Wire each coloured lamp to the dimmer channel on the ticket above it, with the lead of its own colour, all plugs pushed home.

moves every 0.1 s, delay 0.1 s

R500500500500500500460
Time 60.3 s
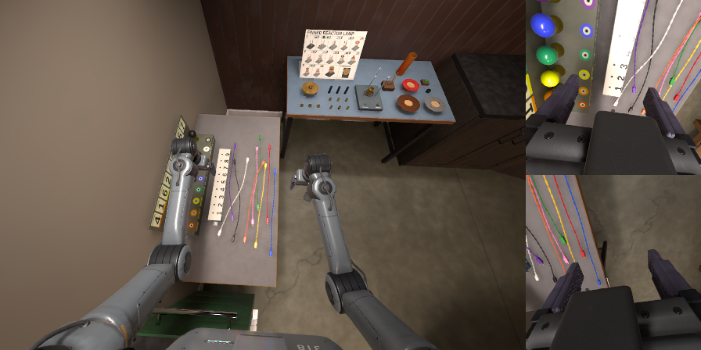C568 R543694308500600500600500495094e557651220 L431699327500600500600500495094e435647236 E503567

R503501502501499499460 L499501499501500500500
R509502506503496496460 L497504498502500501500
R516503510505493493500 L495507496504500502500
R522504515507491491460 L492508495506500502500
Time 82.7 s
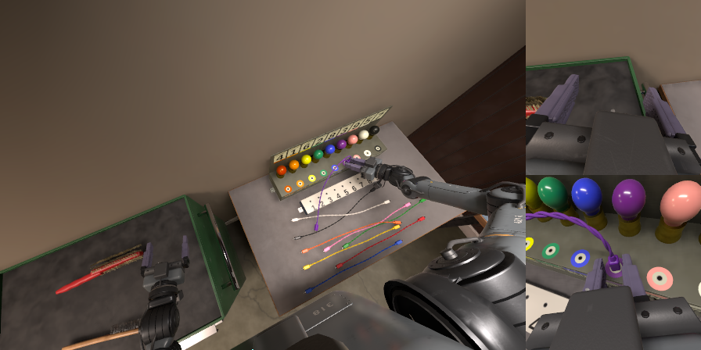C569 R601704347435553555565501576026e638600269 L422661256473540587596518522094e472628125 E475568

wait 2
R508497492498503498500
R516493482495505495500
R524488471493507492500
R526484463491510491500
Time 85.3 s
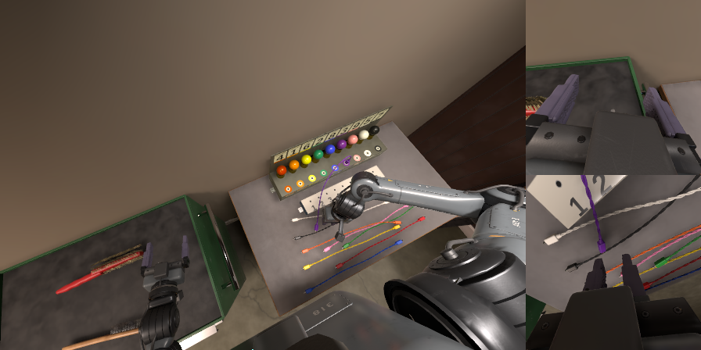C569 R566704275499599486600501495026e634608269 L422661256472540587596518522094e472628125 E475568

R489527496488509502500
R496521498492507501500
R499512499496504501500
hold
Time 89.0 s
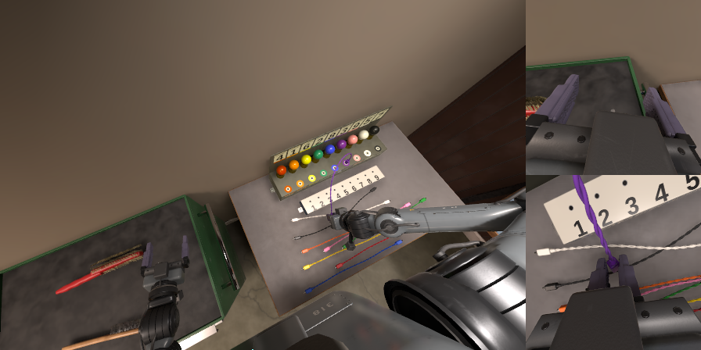C569 R574707283491595530597501526018e643591266 L422662256473540587596518522094e472628125 E475568

R512498524515490505500
R510499524515490506500
R507501526515490506500
R503502527515490507500
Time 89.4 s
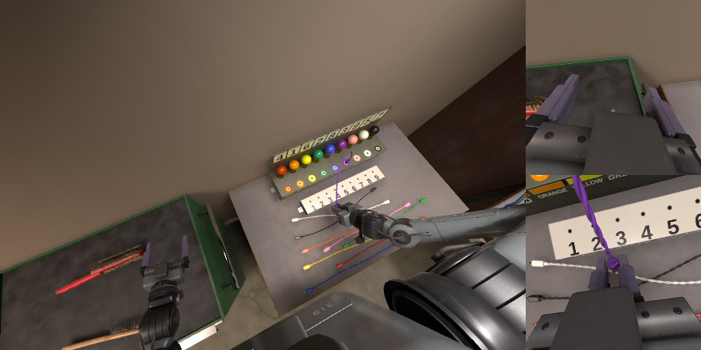C569 R580706294478585548591501541018e644587265 L422662256473540587596518522094e472628125 E475568

R497504527514490507500
R494505526513490507500
R492504523511492507500
R492503519508494506500
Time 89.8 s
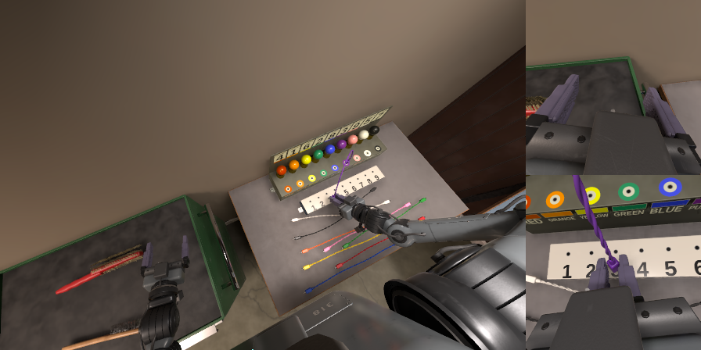C569 R578708305461571559584500555018e644593262 L422661256473540587596518522094e472628125 E475568

R493502513506495504500
R495502509504496503500
hold
hold
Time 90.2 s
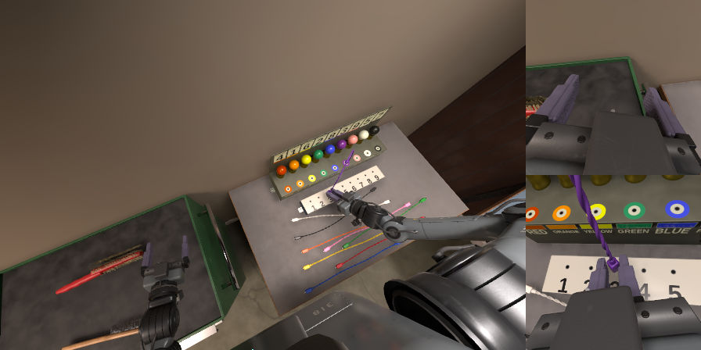C569 R576709311453563562580500560018e643598260 L422662256473540587596518522094e472628125 E475568

R500500500
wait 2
R499501500501500499500
R499503500502500499500
R499505500
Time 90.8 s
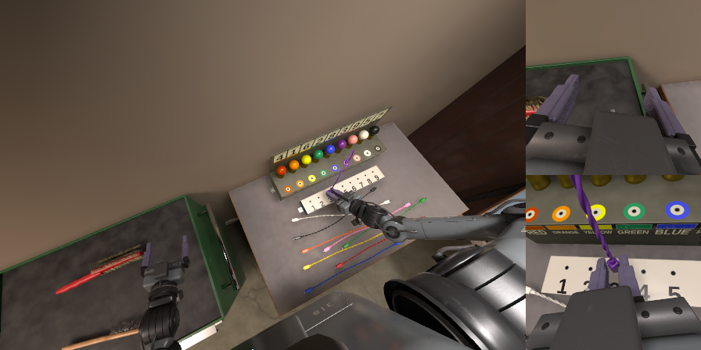C569 R575709311453563562580500560018e642599260 L422662256473540587596518522094e472628125 E475568

R500505500
R501505500500500499500
R500506499
R500509497498500499500
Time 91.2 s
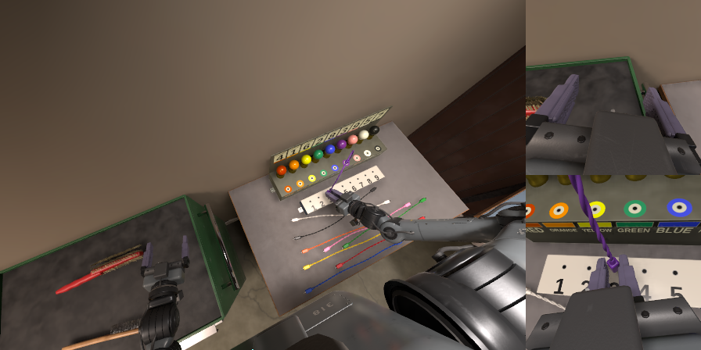C569 R575711311454562563580498560018e642601259 L422661256473540587596518522094e472628125 E475568

R500513495497500498500
R500513495497500498500
R500514494496500497500
hold
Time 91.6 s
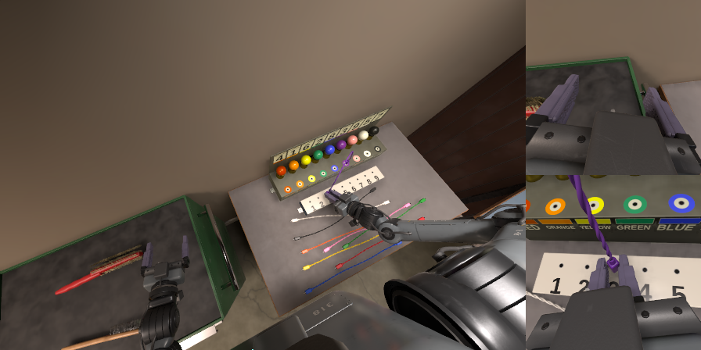C569 R575713311454563563580498560018e641603258 L422662256473540587596518522094e472628125 E475568

hold
R500506496498500499500
R500502498500500501500
R500501499
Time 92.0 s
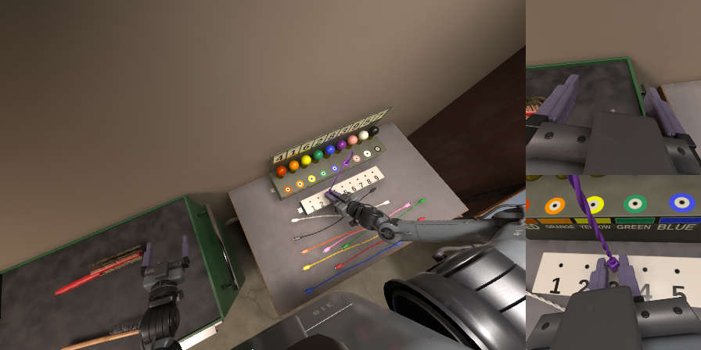C569 R575713311455563563580498560017e641603258 L422662256473540587596518522094e472628125 E475568

hold
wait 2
R500500499500500500510
R500500499500500500508
hold
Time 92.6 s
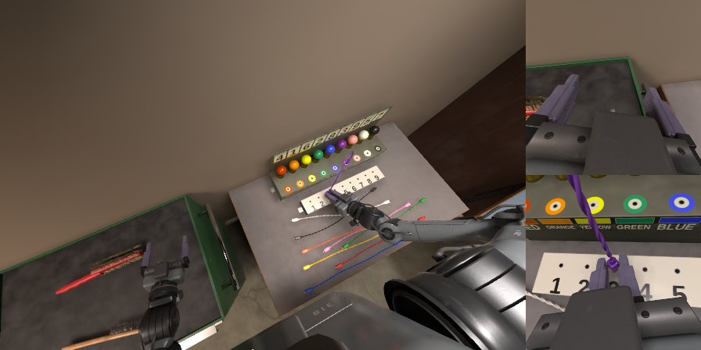C569 R575713311454562563580498560017e641603258 L422661256473540587596518522094e472628125 E475568

hold
hold
hold
hold
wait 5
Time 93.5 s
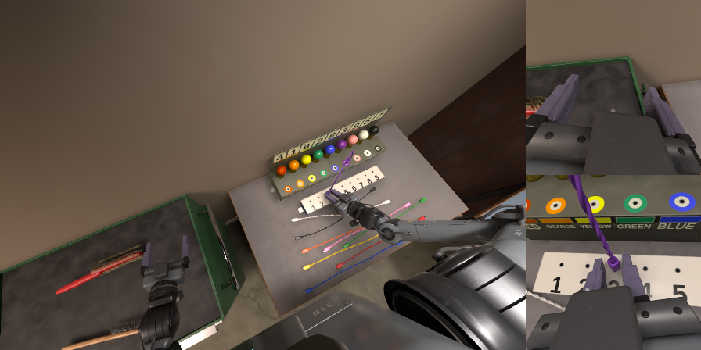C569 R575713311454562563580498560025e641603258 L422661256473540587596518522094e472628125 E475568

R500501501 L500499500
Re498500502 L500497500e500497500
Re497499500 L500494500e500493500
R500501500e496499497 L500490500e500489500
Re495499495 L500487500e500487500
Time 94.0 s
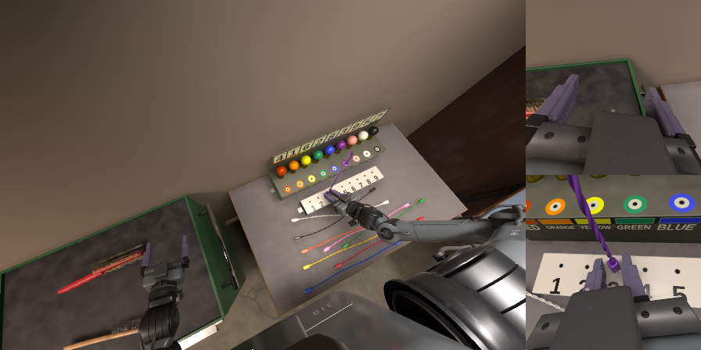C568 R576713313454562563580498559025e641603259 L423660258473540588596518521094e472626127 E475568

Re494498495 L500485500e500484500
Re493497495 L500483500e500482500
Re492497494 L500482500e500481500
Re491497494 L500481500e500481500
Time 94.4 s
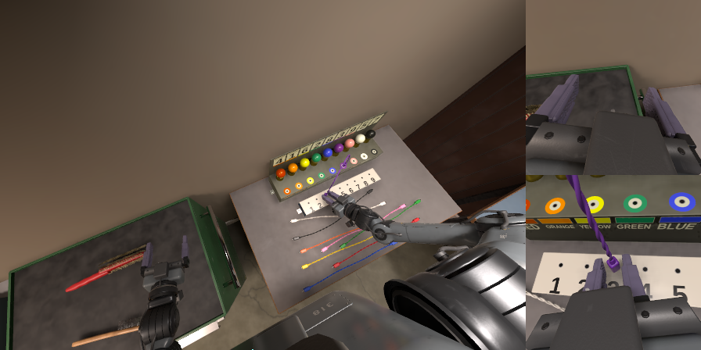C569 R572720309454562563580498560025e634609254 L418659255473540587596518521094e468627124 E475568

Re490496495 L500481500e500480500
R500500500e490496495 L500481500e500480500
Re490496495 L500482500e500481500
R500500500e490497496 L500484500e500483500
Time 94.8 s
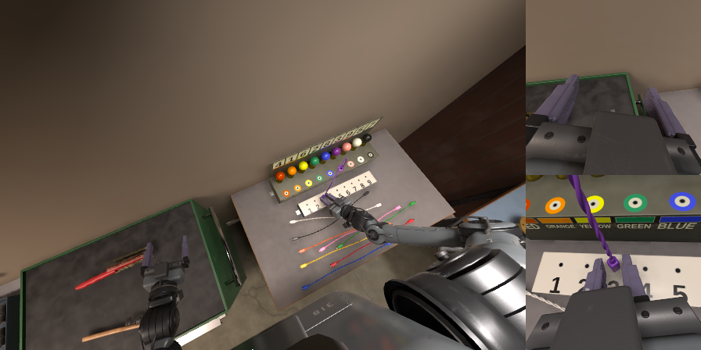C569 R576730310454562563580498560025e634617253 L422660256473540587596518522094e472628125 E475568

Re492497497 L500486500e500486500
Re493497498 L500488500e500489500
R500499500e495497498 L500491500e500491500
L500495500e500495500
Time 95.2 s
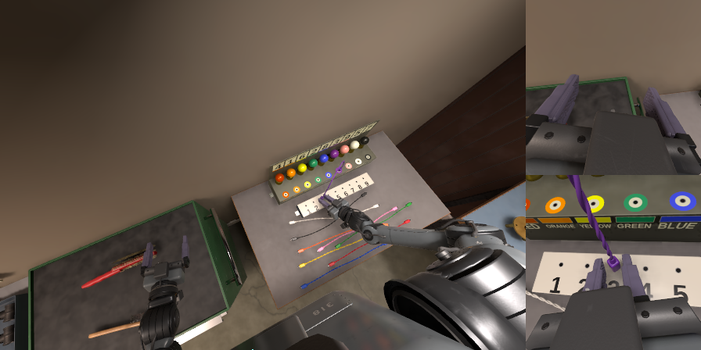C569 R577734309454562563580498560025e631620250 L424658253472540587596518522094e474625123 E475568

hold
hold
hold
R501499498497503499500
R502498495494507498500
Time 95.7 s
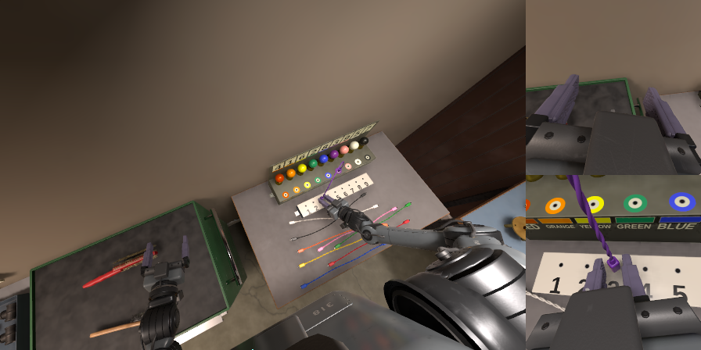C569 R577735309454562563580498560025e631621250 L424659253472540587596518522094e474625123 E475568

R504496493493510497500
R505495492491513496500
R504495490490514495500
R503494491490514495500
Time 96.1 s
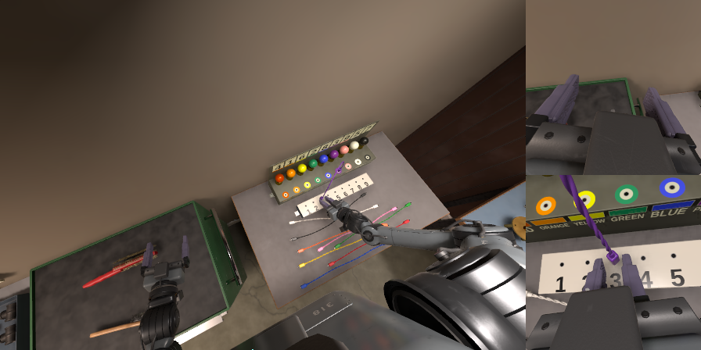C569 R578734306466571562588501548025e634617250 L424659253472540587596518522094e474625123 E475568

R503493490489514496500
R502493490489515496500
R501493490489514497500
R500493490489514498500
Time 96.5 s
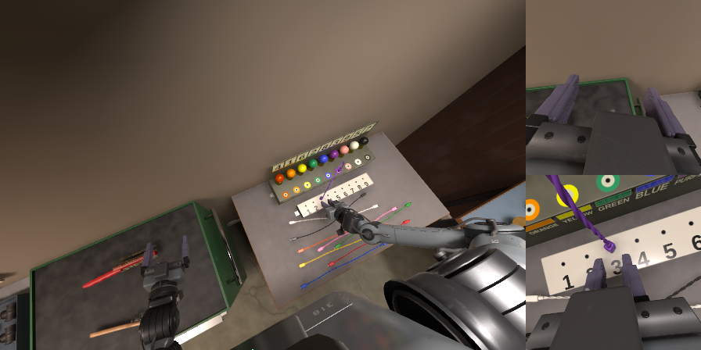C569 R580731301485583554596500527025e637613250 L424659253472540587596518522094e474625123 E475568

R500493491489514498500
R498493490489514499500
R496493489489514500500
R494493489488514500500
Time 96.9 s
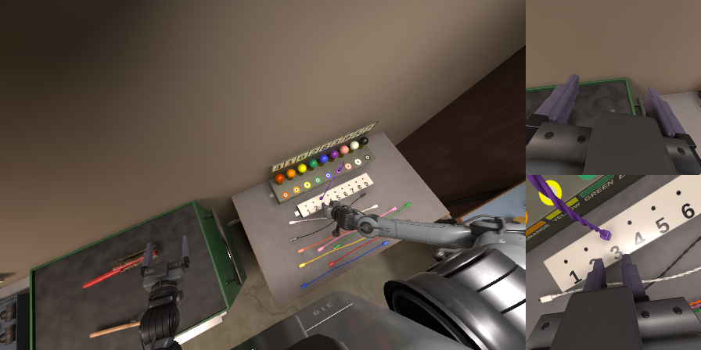C569 R579727297498591542600500505025e638611251 L424659253472540587596518522094e474625123 E475568

R493494490488515501500
R492494490489515502500e494508498
R491495490489514502500e492511497
R489495491488514503500e489516495
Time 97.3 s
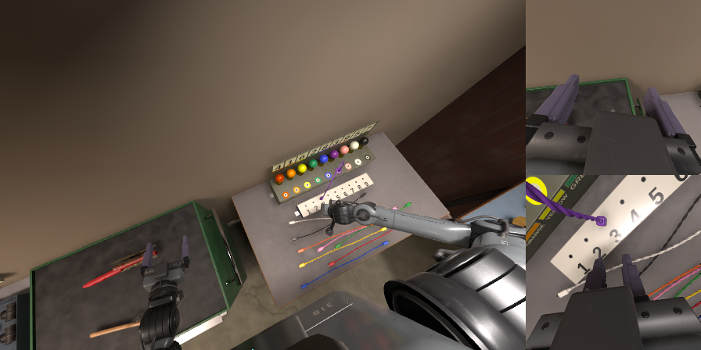C569 R577724292504597525598501482025e637613250 L424659253472540587596518522094e474625123 E475568

R488496491488514503500
R487496491489514503500
R485497491489514504500
R485498491489514505500
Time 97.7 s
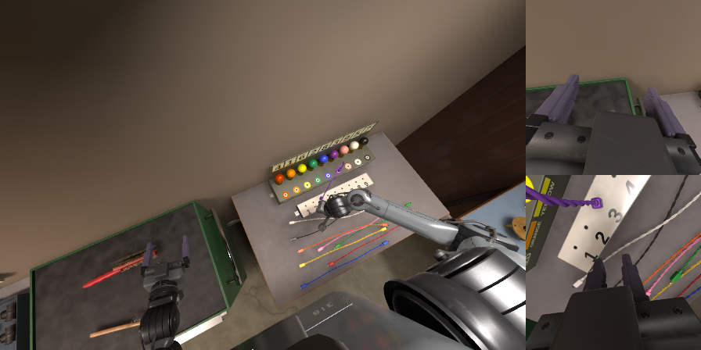C569 R571722288503600508592500462025e631620248 L424659253472540587596518522094e474625123 E475568

R484499493490515506500
R484500493490515506500
R483501493491514507500
R482501494491514507500
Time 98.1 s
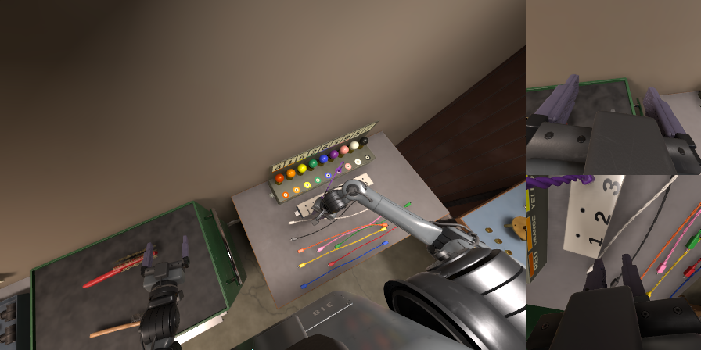C569 R564722285494600492581500442025e624627247 L424659253472540587596518522094e474625123 E475568

R482502494491514507500
R481504495492514508500
R481506495493514509500
R481507495494514509500
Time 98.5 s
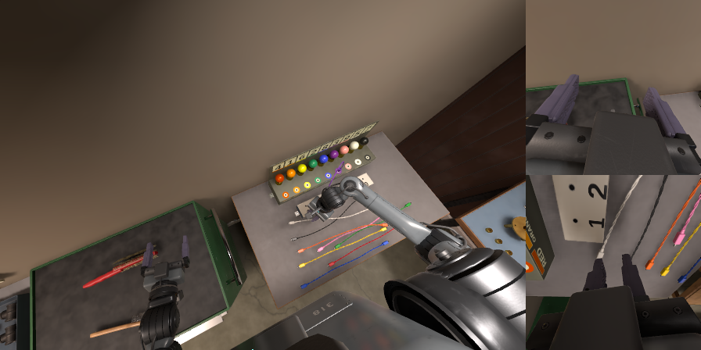C569 R556723282480596482566500425025e620632246 L424659253472540587596518522094e474625123 E475568

R480508496494514509500
R480510496494514510500
R481513497495514510500
R482516497495514510500
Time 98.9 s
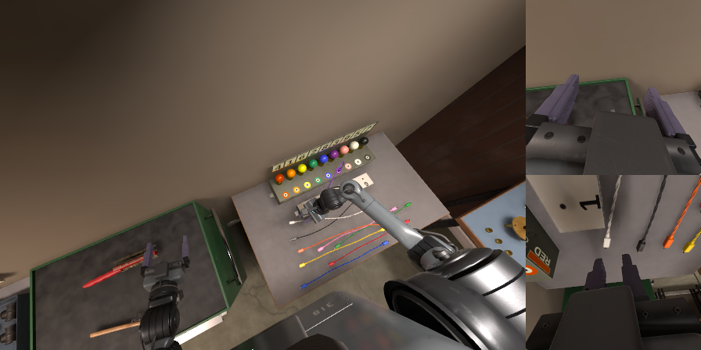C569 R547726280462590479549500413025e615635241 L424659253472540587596518522094e474625123 E475568

R484520498496514510500
R487523498497514510500
R493521498498512509500
R497517500499508506500
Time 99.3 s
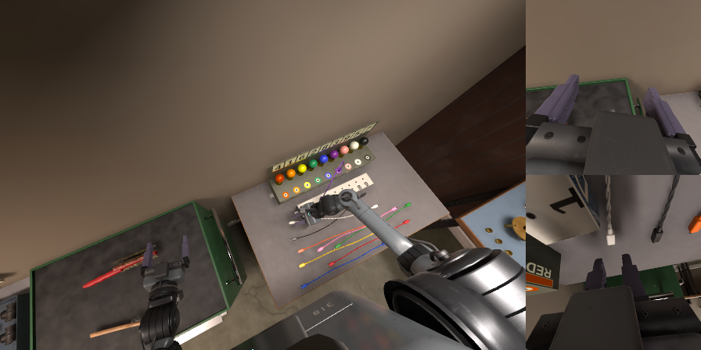C569 R540735279444581483528500404025e609639236 L424659253472540587596518522094e474625123 E475568

R500510501500504503500
hold
hold
hold
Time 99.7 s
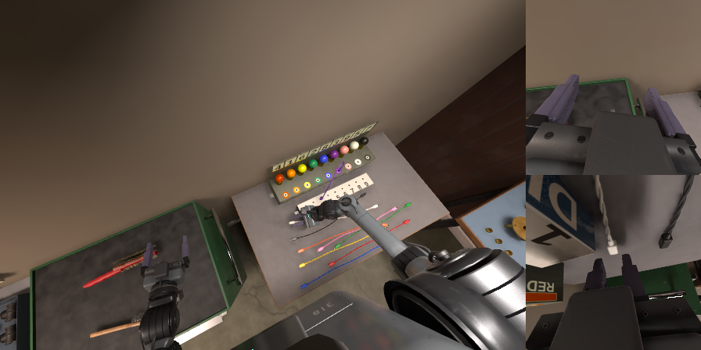C569 R539740279438578487521500402025e606641235 L424659253472540587596518522094e474625123 E475568

R499508499499501500500
R498515498499502500500
R498515499
R500512500
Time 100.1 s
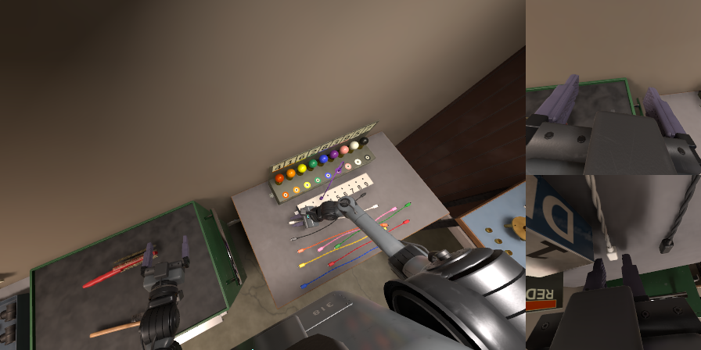C569 R539743279438577487519500402025e604642236 L424659253472540587596518522094e474625123 E475568

hold
R500501500
hold
hold
R500500500500500500474
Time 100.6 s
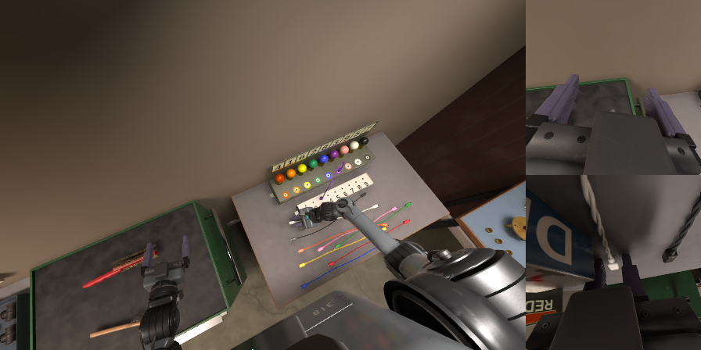C569 R539746279438578488519500402025e603642237 L424659253472540587596518522094e474625123 E475568

hold
hold
hold
hold
hold
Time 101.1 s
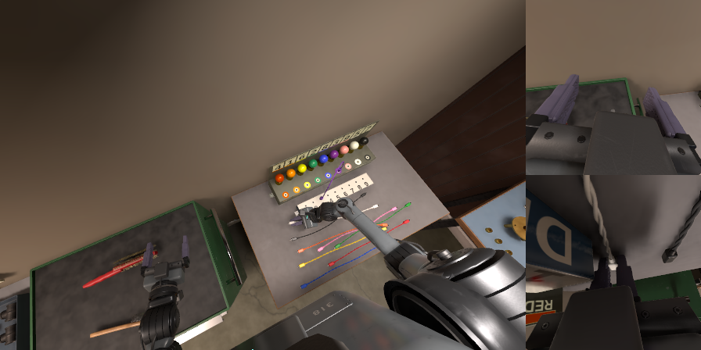C569 R539746279438578488519500402013e603642237 L424659253472540587596518522094e474625123 E475568

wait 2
R500496500501497497500
R501492500502493494500
R503489500503489491500
R506486500503487489500
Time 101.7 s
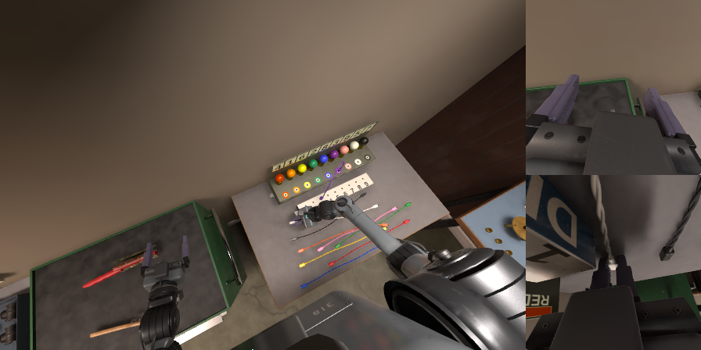C569 R539744279444582485526500404013e604642237 L424659253472540587596518522094e474625123 E475568

R510486502504486489500e512493511
R512488502504486489500
R514489503505486489500
R515489503506486489500
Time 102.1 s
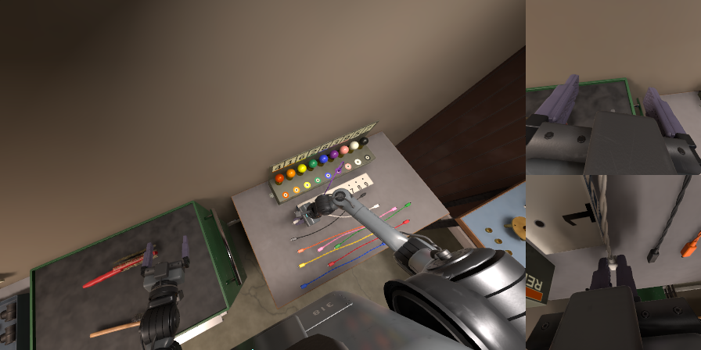C569 R544738279463591481546500411013e609639241 L424659253472540587596518522094e474625123 E475568

R517490503507486489500
R518492504507486490500
R519493504507486491500
R520493505508486491500
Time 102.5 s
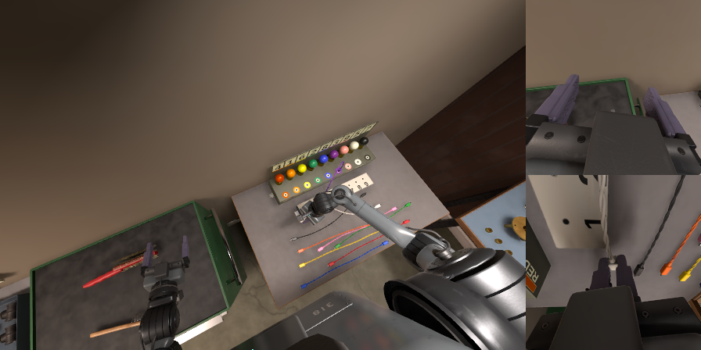C569 R551734281482597485565500424013e614636244 L424659253472540587596518522094e474625123 E475568

R521494505509486491500
R521494506509486491500
R522495506509486492500
R523496507510486493500
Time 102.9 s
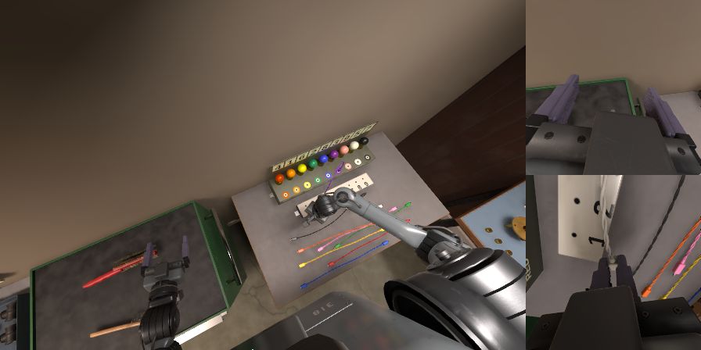C569 R561731284497600496580500440013e620631246 L424659253472540587596518522094e474625123 E475568

R524496507511486493500
R523496508511486494500
R523496509511486495500
R524496510511486495500
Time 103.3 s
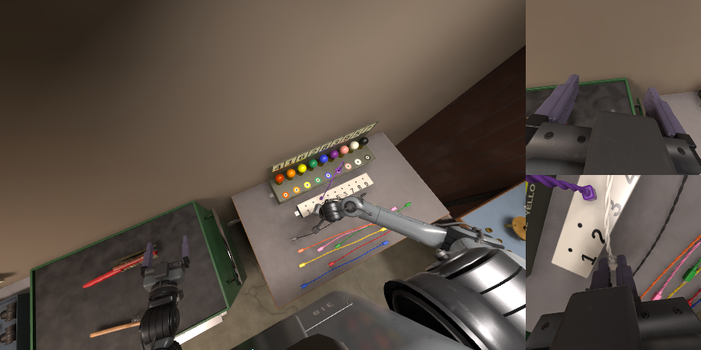C569 R571730287506599513591500459013e629623248 L424659253472540587596518522094e474625123 E475568

R524497510512486496500
R523498511512486497500
R524498512513486498500
R524498514513486498500
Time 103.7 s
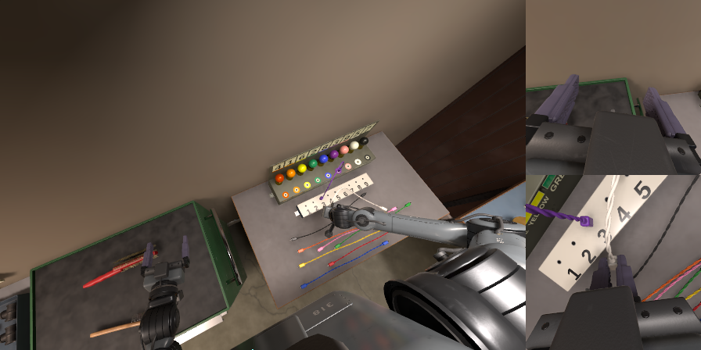C569 R582729292507595532598500479013e636613252 L424659253473540587596518522094e474625123 E475568

R524499515513486498500
R523499516513486499500
R522499517513486500500
R520500519513486501500
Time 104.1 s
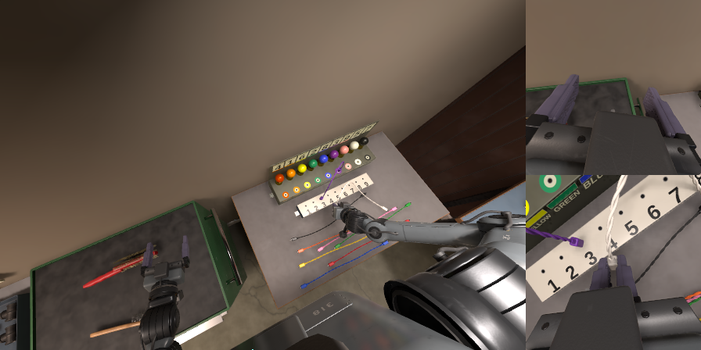C569 R592728298499586550600500501013e640607253 L424659253472540587596518522094e474625123 E475568

R516502520512486501500
R513503521512486502500
R507503523512486503500
R502503523512486503500e492513502
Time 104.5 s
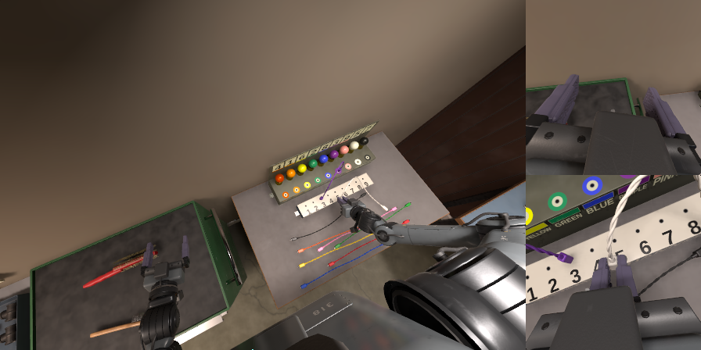C569 R599729307485575564597500523013e640607253 L424659253472540587596518522094e474625123 E475568

R498503521510488503500
R496503517508491503500
R497503512505494502500
R497502508503496502500
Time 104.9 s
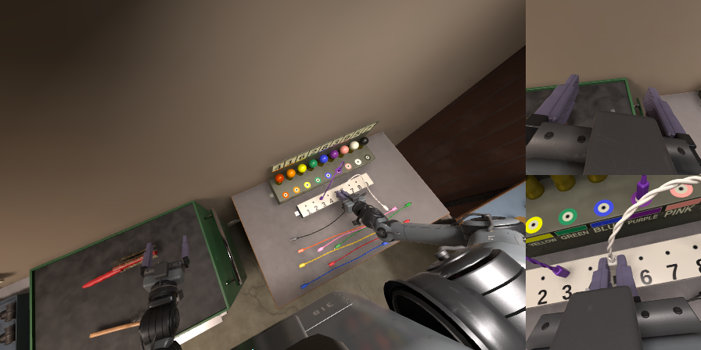C569 R598730316470565570592500539013e636613253 L424659253472540587596518522094e474625123 E475568

R499500504502497501500
R499500501501499500500
R500500500
hold
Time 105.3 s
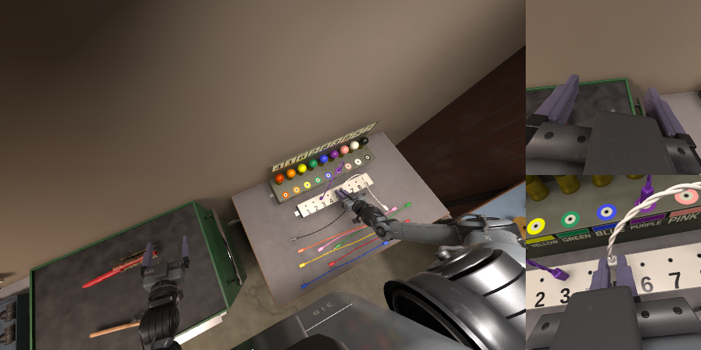C569 R598731318467563571591500542013e635615253 L424659253472540587596518522094e474625123 E475568

hold
R500502500501500500500
R499504500501500499500
R499504499
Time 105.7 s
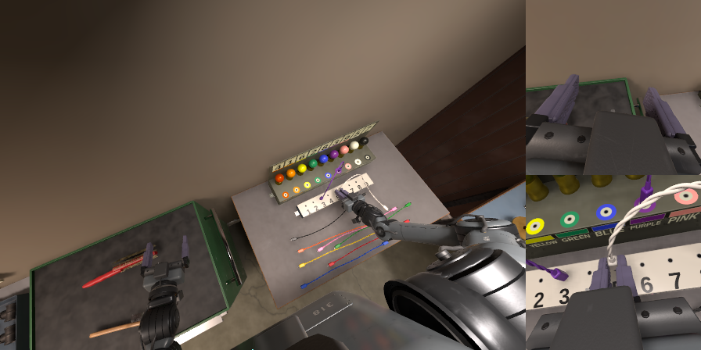C569 R598731318467562571591499542013e634615253 L424659253472540587596518522094e474625123 E475568

R500504500
R501505499
R500506498499500500500
R499509497498500499500
